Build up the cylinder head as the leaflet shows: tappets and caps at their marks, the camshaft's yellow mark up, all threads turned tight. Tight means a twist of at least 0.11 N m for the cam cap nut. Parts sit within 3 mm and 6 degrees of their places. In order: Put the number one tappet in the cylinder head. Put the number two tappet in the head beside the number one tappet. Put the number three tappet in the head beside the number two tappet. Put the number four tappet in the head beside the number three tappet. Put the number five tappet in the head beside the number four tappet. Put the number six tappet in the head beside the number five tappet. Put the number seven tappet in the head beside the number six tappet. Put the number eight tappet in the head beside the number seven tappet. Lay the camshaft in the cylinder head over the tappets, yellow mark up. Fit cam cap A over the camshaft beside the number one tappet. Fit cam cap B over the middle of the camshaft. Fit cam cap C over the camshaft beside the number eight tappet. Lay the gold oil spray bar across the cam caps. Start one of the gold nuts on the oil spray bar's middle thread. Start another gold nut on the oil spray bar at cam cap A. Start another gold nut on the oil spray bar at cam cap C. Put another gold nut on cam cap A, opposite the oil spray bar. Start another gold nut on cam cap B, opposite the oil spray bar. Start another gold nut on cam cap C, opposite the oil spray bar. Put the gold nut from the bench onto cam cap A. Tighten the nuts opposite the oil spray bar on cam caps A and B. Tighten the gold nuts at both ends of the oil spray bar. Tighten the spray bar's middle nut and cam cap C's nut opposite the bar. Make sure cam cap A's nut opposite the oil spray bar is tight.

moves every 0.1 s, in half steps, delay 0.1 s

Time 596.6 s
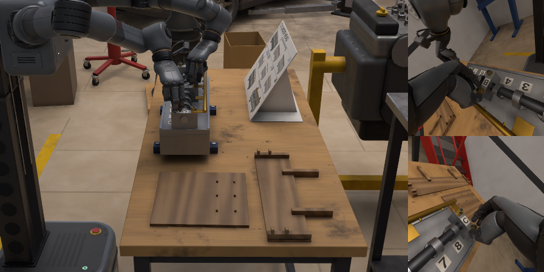C527 R481669638504600493549492413019t517530623i525566625m506565625r487541561e413593596 L495669691498600494540506591015t516468622i525437624m506437624r486457556e445614774

R494500499500388500500t500499501r500499505 L494498499498412500500t500501500r500501502
R495500497502388500500 L495500497498422500500t500502501i500499501m500499501r500501505e476446560
R497500496502392500500 L498500498498434498500t500503501r500502506
R497500496502400500500 L500500498500444498500r500502506
R499500496500412500500 L500500500498450500500m500499500r500501505
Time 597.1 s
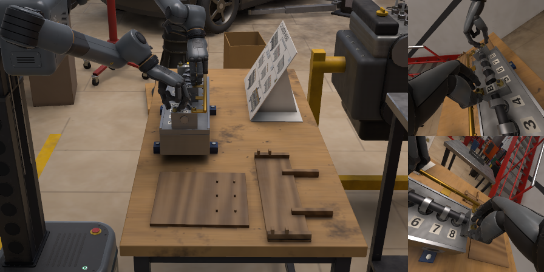C527 R480670638507600498600493495020t517529624i525566625m506565625r487540566e386595584 L495669690503600494473507596018t516470623i525435625m506436625r487459563e439600788

R501498496502426500500 L500500500498458500500e488442492
R501498496502438500500 L498500500500462500500
R502498498502446500500 L498500498500464500500r500500501
R502500498500454500500 L498502498500462500500
R502500498500458498500 L500500500498454500500
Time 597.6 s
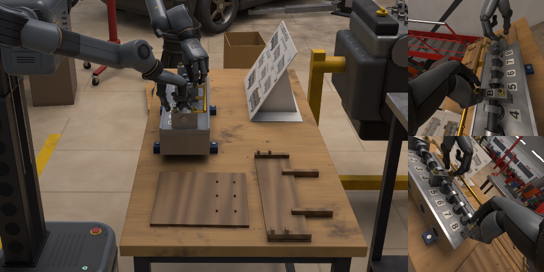C527 R480669637507600503586493550020t517529624i525566625m506565625r487540566e382594583 L494669690505600495440507580019t516471623i525435625m506435625r487460567e437591787

R500500500500460500500 L502500500498438500500
R500500500498460500500 L502500498500418500500e514522481
R500500498498456500500 L501500494500404500500
R499500496500452502500 L501498494500396498500e524506428
R500500498500442502500e546492515 L501498496500390498500
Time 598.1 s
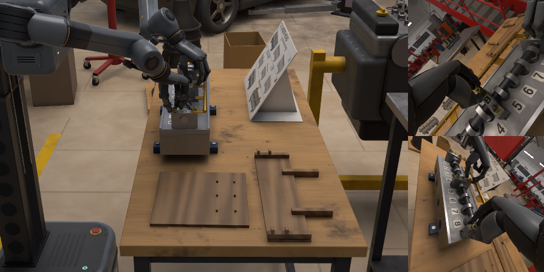C527 R480669637505600505560493580020t517529624i525566625m506565625r487540566e388592585 L494669690507600498401507515019t516471623i525435625m506435625r487460567e441596779

R500502500500430502500 L503500495500388500500e519504394
R502500502500416500500 L502502498500390500500
R504502501500402500500 L502502498502390500500
R502504502500416502500 L500504498502414502500
R500502500500458502500 L498502498502458502500
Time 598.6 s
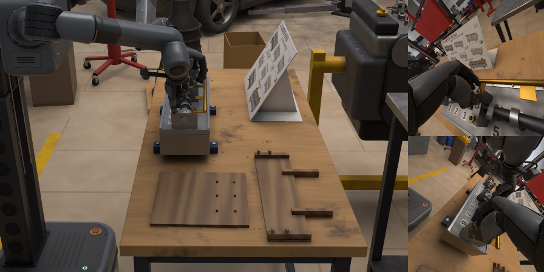C527 R481670637501600507488493599020t517529624i525566625m506565625r487540566e407595591 L495669689506600504432507427019t516471623i525435625m506435625r487460567e445601753

R498500500 L496500501e497498486
Le497490496
hold
hold
hold
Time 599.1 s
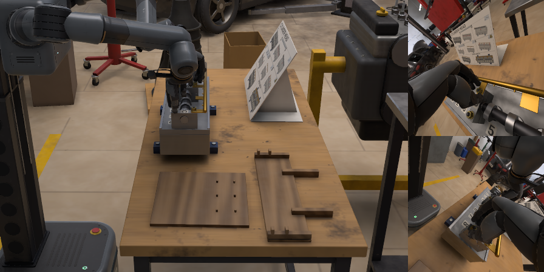C527 R480670637500600507484493598020t517529624i525566625m506565625r487540566e408595592 L494669689506600505435507424019t516471623i525435625m506435625r487460567e444601751

hold
R500500500
R500500500
hold
hold
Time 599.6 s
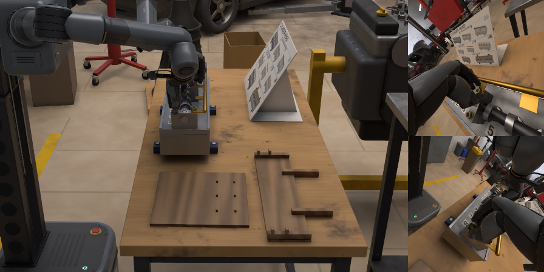C527 R481670637500600507484493598020t517529624i525566625m506565625r487540566e408595592 L495669689505600505435507424019t516471623i525435625m506435625r487460567e444601750

R500502500500502500500t500504500i500496500m500496500 L500502500500504500500t501498500i500503500m500503500
R500504500500506500500t500506500i499494500m500494500 L500504500500506500500t501496500i499506500m500505500
R498502500500506500500t500506500i499494500m500494500 L500502502500506500500m500505500
R498500500500506500500t500502499i500498499m500498499 L500500500500506500500t500496500i500505500m500505500
R500500500500508500500t501509497i500495498m500496498r500500499 L500500500498508500500t500497500m500504500
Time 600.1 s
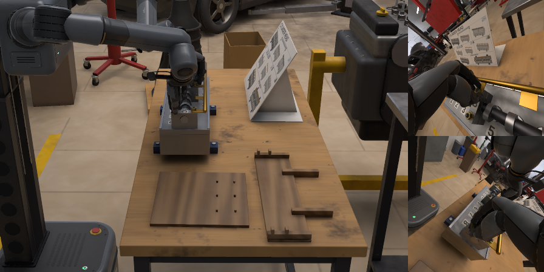C527 R481671637500600507488493599009t517534624i525560625m506559625r487540566e407595591 L495670689506600505432508427010t517467623i525441625m506440625r487460567e444601752

R500500500500512500500t501514496i499493498m500494497r500500497 L498500500498512500500t500501500m500501500
R498498500500520500500 L498500500500520500500t501493498i500506498m500503498r500500499
R498498502500534500500t501516494i499491497m500493496r500500497 L498500500500534500500t502485495i499509497m500506497r500500497
R498500502500560500500m500493497r500500497e447484480 L498498502500560500500t501487496i499508497
R498500500498582498500t502513495i499493497m500494497r500500497 L498498502500582500500t501488496m500506497r500500497
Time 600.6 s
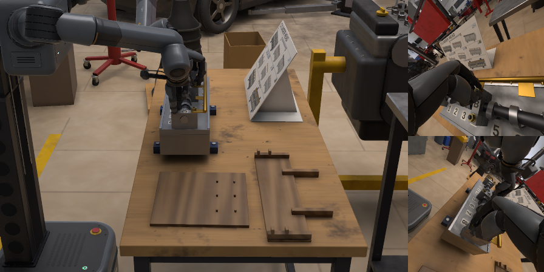C527 R480671637502600506518493598004t516537623i524557624m506558624r487540562e400593588 L495670689507600503413507451004t517464623i524444624m506442624r487460564e444598760

R498500502500580498500r500500497 L497498505500580500500t501488496r500500497
R500500502502568498500t503513495m500493497r500500497 L499498504500568500500t501487495m500507496r500500497e489488566
R500500500502556500500t503516494i499492497m500492496 L500500502500556500500t500485495i499510496m500509496r500500497
R500500500500548500500r500501498 L500498502500546500500r500500497
R502500502500542500500t504517494i499491497m500491496 L500498502500542500500
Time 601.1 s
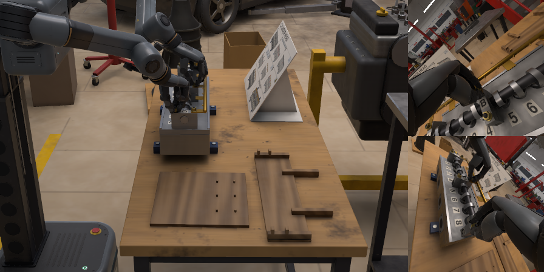C527 R480671637506600504571493570004t515537623i524558624m506557624r487540558e386592584 L494670689508600499401508509004t518463623i524443624m506443624r487460560e442596777

R502498502500540500500t504514495i499493497m500493497r500501499 L500500502500540500500t500486495i499509497r500499498
R502498502500540500500t504512496i500494498m500495498r500501499 L500500502498538500500t500487495m500508496r500499498e490494529
R500500502502540498500t504510497i500496499m500496498r500501499 L501498504498538502500t500489496i499508497m500507497
R500500502502544498500t504509497r500501499 L501498504500544502500t500490497i499507498r500499499
R500500502500550500500t504511496i500495498r500501499 L501500504500548500500t499491497
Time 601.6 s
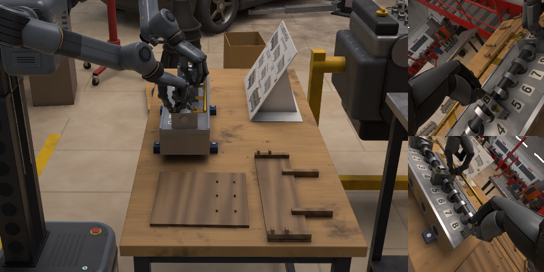C527 R480671637507600502592492538005t516536623i524558624m506557624r487542557e382594583 L494670690507600497412508546004t518464623i524444625m506442625r487459557e439595785

R502500502500558500500t504512496i499494498m500495498 L501500504500556500500i500506498r500499499
R502498502500562498500t504514495i499493497m500494497 L501500504500560502500t499492498m500505498e490472502
R502498502502556498500t503517494i499491497m500492496e528496507 L501500504500554502500t500493498i500505498
R502498502502548498500 L503500504500546500500t500494498
R502498502500540500500i499492497 L503500504500540500500t500495498
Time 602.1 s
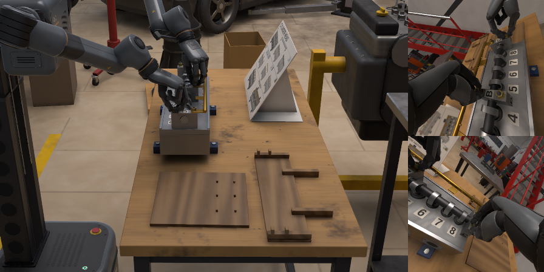C527 R480671638509600499599491488003t517537623i524557624m506557624r486543556e388594584 L494670690505600494446508583005t517464623i524443625m506442625r486458556e437589785

R502498502500536500500m500493496 L503500504500536500500
R502498502500538500500t503515495m500493497 L502500502500538500500
R502498502500542500500i499493498 L503500504502542500500t499492498m500505497
R504498501500550500500m500494497 L503498504502550500500t499490497i500506498m500505497
R504498501500560502500t503514495e564488532 L503498504500558502500m500506497
